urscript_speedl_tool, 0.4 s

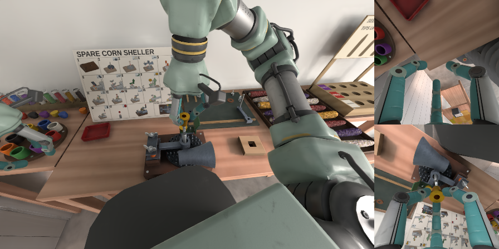R -8 230 246, -7 100 2, -100 -7 -7, 25, tips 0 -21 146, 18 10 146, -17 9 146. L -386 282 164, -1 100 1, 99 1 11, 45, tips 0 30 146, 27 -15 147, -26 -16 146. Base. Head -22 47. Camera 430, 0 73 68, 100 0 0

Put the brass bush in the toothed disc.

speedl(in_tool([0.002, -0.001, 0.021, 0.00, 0.00, 0.00]), a=5) # right
rq_move(236) # right
set_thumb([0.000, 0.000, 0.000]) # right
set_index([0.000, 0.000, 0.000]) # right
set_middle([0.000, 0.000, 0.000]) # right
speedl(in_tool([0.000, 0.000, 0.000, 0.00, 0.00, 0.00]), a=5) # left
rq_move(174) # left
set_thumb([0.000, 0.000, 0.000]) # left
set_index([0.000, 0.000, 0.000]) # left
set_middle([0.000, 0.000, 0.000]) # left
set_base([0.000, 0.000, 0.000])
set_head([0.00, 0.00])
